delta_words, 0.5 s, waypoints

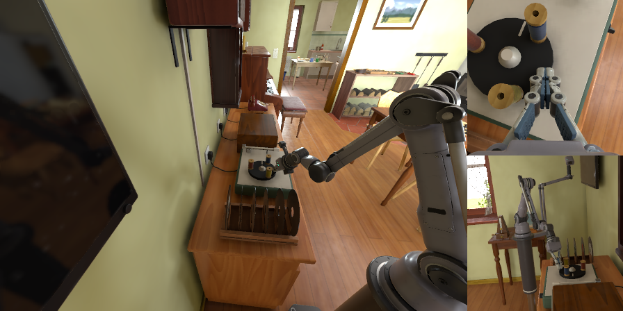R 213 553 656, -14 79 60, 98 1 21, 0. Camera 663, 0 58 81, 100 0 0

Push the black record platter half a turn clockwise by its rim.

R left 12 down 3 near 18 tipnear 1 ccw 2
